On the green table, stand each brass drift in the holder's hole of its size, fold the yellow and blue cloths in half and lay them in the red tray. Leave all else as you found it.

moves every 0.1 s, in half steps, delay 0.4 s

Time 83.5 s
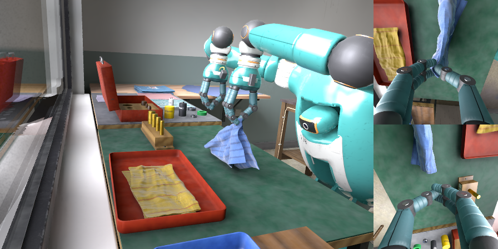C514 R526542497490599496405489472000t500498642i512500644m488502644e536497575 L542542447489599497595511528000t500506643i512493645m488493645e581497385

R500500500500500500500t500507497i500494497m500493497 L500500502
Rt500501500i500499500m500499500
Rt500495502i500504502m500502501
Rm500502501
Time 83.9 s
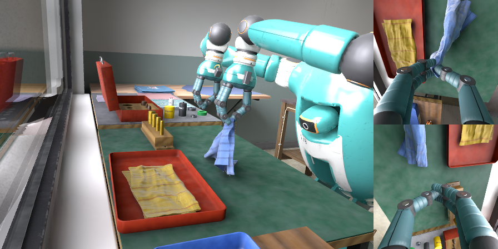C514 R520540489484599495405484472000t500498642i512500644m488502644e531497565 L536540439484599495595517528000t500506643i512493645m488493645e585496380

R501500502
hold
hold
hold
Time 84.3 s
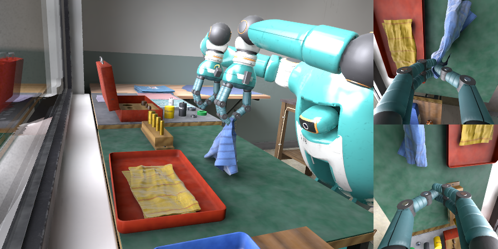C514 R520540489484599496405484472000t500496643i512501645m488504645e531497565 L535540439484599495595517528000t500506643i512493645m488493645e585496380

hold
Rt500503499i500498499m500497499
Rt500509496i500493497m500492497
Rt500514493i500489495m500489495
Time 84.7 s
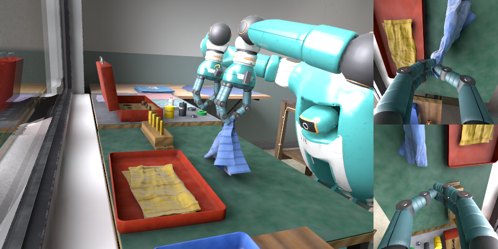C514 R520540489484599495405484472000t500493644i512504646m488504646e531497565 L535540439484599495595517528000t500506643i512493645m488493645e585496380

Rt500506497i500495498m500495498
Rt500499500i500501500m500501500
Rt500497501i500502501m500502501
hold
